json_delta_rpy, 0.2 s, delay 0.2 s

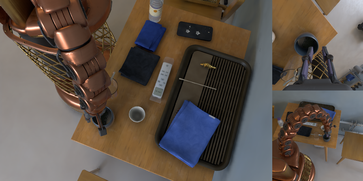R 329 -392 102, -15 -14 -98, -69 -69 20, 29. Camera 563 -518 999, -12 30 -94, 93 36 -1

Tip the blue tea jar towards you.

{"arm": {"position": {"x": -1.8, "y": -0.8, "z": -9.8}}}
